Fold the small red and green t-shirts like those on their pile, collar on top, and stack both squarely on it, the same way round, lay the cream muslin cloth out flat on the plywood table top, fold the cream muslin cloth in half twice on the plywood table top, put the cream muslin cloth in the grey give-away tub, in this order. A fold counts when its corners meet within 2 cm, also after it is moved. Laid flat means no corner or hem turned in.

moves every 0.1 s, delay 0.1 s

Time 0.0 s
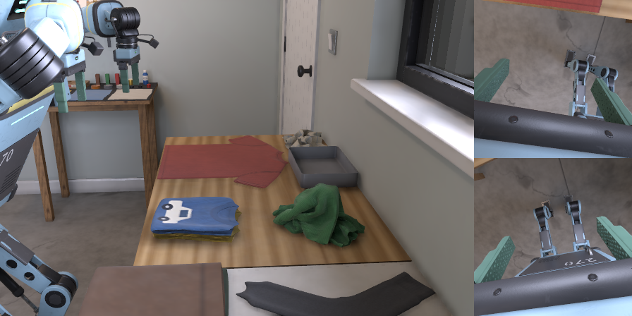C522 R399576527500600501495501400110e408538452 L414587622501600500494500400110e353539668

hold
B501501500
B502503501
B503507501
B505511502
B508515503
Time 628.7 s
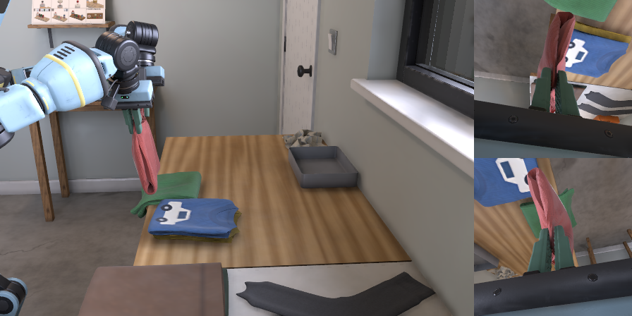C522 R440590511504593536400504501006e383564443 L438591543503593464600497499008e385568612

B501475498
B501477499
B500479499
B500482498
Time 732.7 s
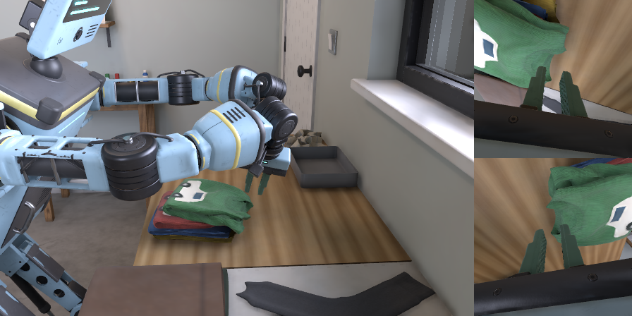C522 R511618495485592536402483503020e455578434 L511619527483592465598518498020e460579592

R502481499500500495500 L501480500500500495500
R501483500500500495500 L501483501500500496500
R500489500 L501490500499500497500
hold
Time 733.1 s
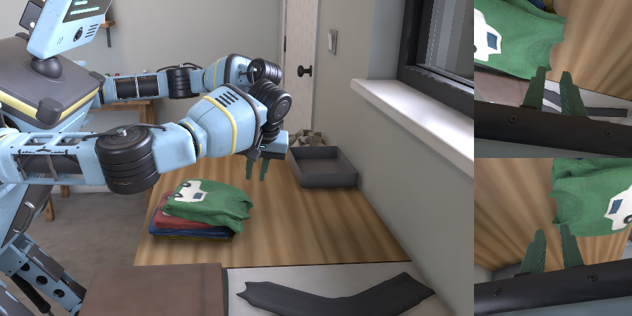C522 R512610495492593536401490503020e454574432 L512611527489593464599510498020e459575595

R501500500 L500500500500500500500
hold
L500500501500500500503
L498501503499503498500
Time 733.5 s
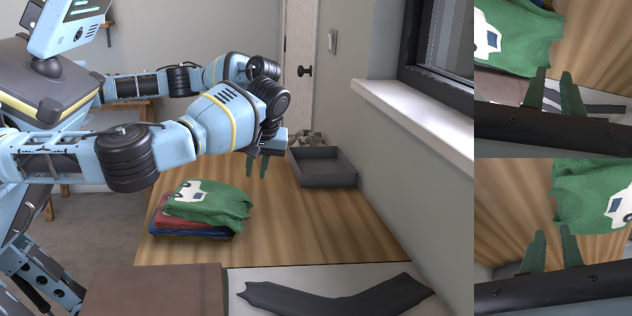C522 R512610495491593536401490503020e455574432 L512611528490593464599510498020e459575595

L495501507498505497504
L494500509497506496500
L493500510496507495503
L493500510496507495500
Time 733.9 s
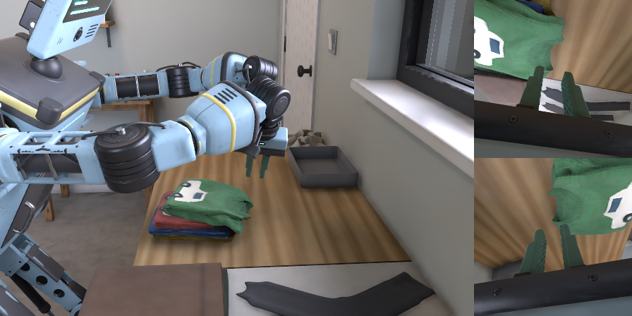C522 R512610495491593536401490502020e455574432 L510611530492592462599505490028e458577602

L492501510497507495503
L492501510497508495500
L492501511496509494503
L492501511495509494500
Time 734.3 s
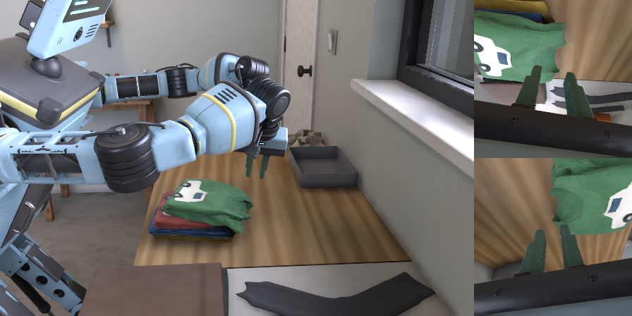C522 R512610495491593536401490502020e454574432 L507611535494591458598496478034e455580610

L491501511496509494504
L491501511496509494500
L490502511495510493504e490505520
L490503510495510493500
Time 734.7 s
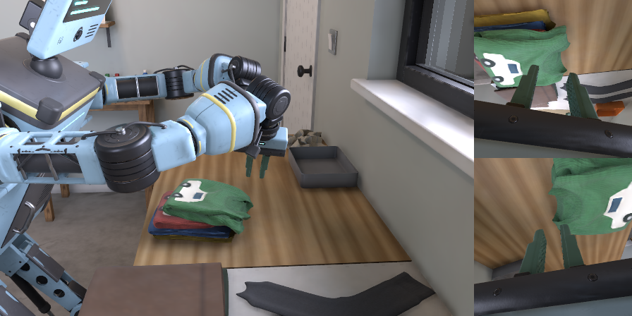C522 R512610495491593536401490502020e454574432 L503612540497588453593485466042e451583619

L490502510495510493504
L490502509495511493500
L490502508495511493504
L490503507495511493500
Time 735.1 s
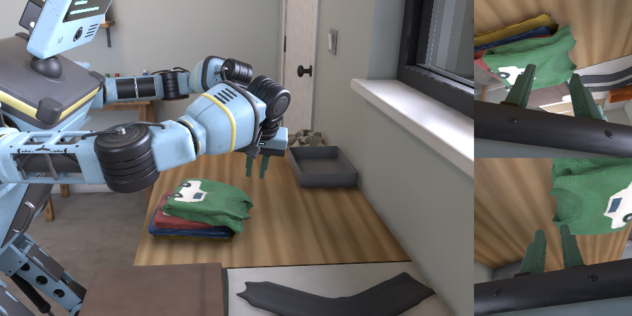C522 R512610495491593536401490503020e454574432 L498613544498585447584472453050e446586626

L490503506494511492500
L489503505493510492500
L489503504493509492505
L490504504492509492500
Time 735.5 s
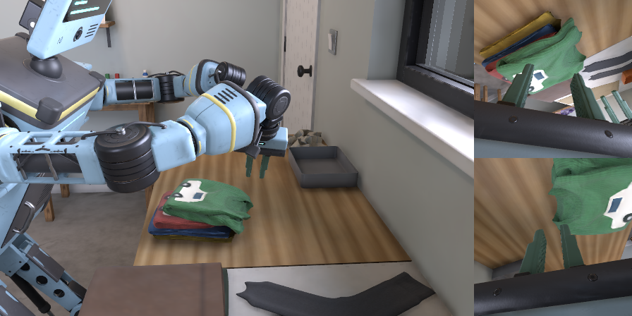C522 R512610495491593536401490503020e454574432 L494614546499580439572458444055e441591633

L490504504492510492500
L490505504492510492500
L490505503492509492505
L489506502492509492500
